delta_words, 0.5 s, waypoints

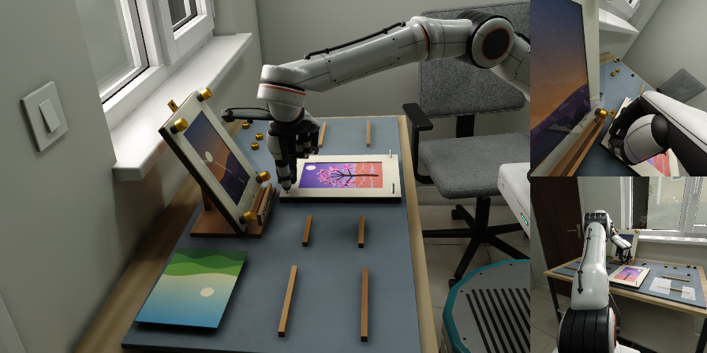R -9 562 1048, 0 100 -2, 9 2 100, 6, tips 22 52 176, 34 80 178, 9 80 177, -15 60 80, -31 60 72. Base. Camera 632, -5 47 88, 99 10 0

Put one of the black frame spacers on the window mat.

R down 16 close 6t501508498i498494498m500496498r500500499l501499500 B499500500
